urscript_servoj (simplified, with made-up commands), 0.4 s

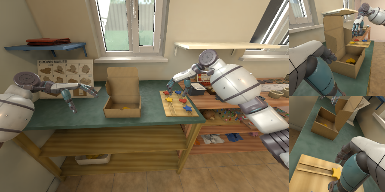R joints 95 42 -33 88 86 -91 -37, 818 -251 108, 3 1 -100, 34 94 2, 58, tips 22 19 153, 30 97 154, 6 98 154. L joints 75 46 -11 90 103 -85 -20, 754 311 103, -17 -52 -84, -64 70 -31, 116, tips 21 10 153, 30 -126 155, 6 -126 154. Torso joints 275. Base. Head -3 33. Camera 268 -5 445, 84 -5 -54, -5 -100 0
right: servoj([1.6570, 0.7267, -0.5722, 1.5418, 1.4957, -1.5815, -0.6414])
right: rq_move(130)
right: set_thumb([0.022, 0.019, 0.153])
right: set_index([0.030, 0.097, 0.154])
right: set_middle([0.006, 0.098, 0.154])
left: servoj([1.3121, 0.7997, -0.1944, 1.5661, 1.8027, -1.4857, -0.3537])
left: rq_move(6)
left: set_thumb([0.021, 0.010, 0.153])
left: set_index([0.030, -0.126, 0.155])
left: set_middle([0.006, -0.126, 0.154])
set_torso([0.275])
set_base([0.000, 0.000, 0.0000])
set_head([-0.0534, 0.5675])

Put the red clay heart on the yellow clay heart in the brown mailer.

right: servoj([1.6577, 0.7435, -0.5609, 1.3522, 1.5118, -1.5894, -0.8639])
right: rq_move(129)
right: set_thumb([0.022, 0.018, 0.153])
right: set_index([0.030, 0.098, 0.154])
left: servoj([1.3130, 0.7998, -0.1946, 1.5656, 1.8034, -1.4868, -0.3534])
left: rq_move(7)
left: set_thumb([0.021, 0.010, 0.152])
left: set_middle([0.006, -0.127, 0.154])
set_head([-0.0519, 0.5703])
